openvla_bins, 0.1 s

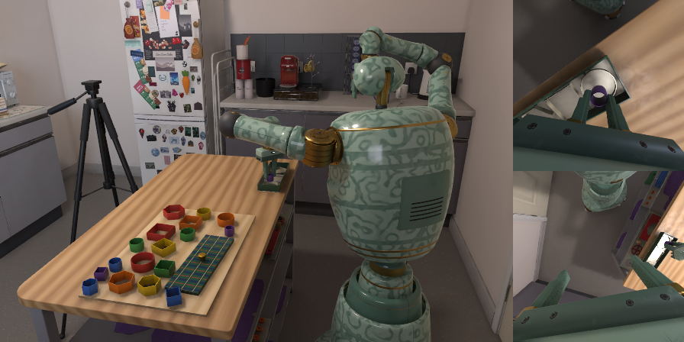R 441 -307 1608, 1 93 36, -93 14 -33, 110. L 58 15 1714, 2 93 37, -86 20 -47, 28. Base. Camera 695, -2 -93 -36

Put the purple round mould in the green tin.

128 128 128 128 128 128 255 128 134 130 128 128 128 52 128 128 128
